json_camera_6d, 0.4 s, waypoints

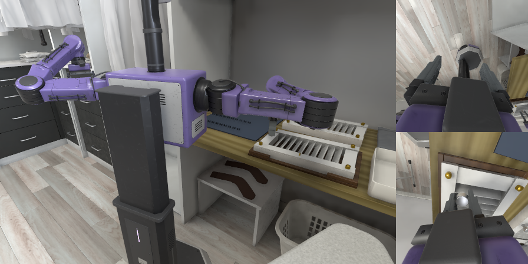R 343 -3 1019, 2 91 41, 27 -40 88, 29. L -591 -227 1140, 2 92 40, 90 -19 38, 94. Base. Camera 528, -2 -92 -40
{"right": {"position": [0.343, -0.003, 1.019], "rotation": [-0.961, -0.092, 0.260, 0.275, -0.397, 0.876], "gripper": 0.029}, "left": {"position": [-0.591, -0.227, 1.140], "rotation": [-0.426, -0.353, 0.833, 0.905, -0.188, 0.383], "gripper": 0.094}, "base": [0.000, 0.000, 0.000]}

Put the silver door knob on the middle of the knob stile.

{"right": {"position": [0.413, 0.029, 0.929], "rotation": [-0.987, -0.041, 0.156, 0.159, -0.396, 0.904], "gripper": 0.019}, "left": {"position": [-0.591, -0.228, 1.141], "rotation": [-0.420, -0.357, 0.835, 0.908, -0.182, 0.378], "gripper": 0.094}, "base": [0.000, 0.000, 0.001]}
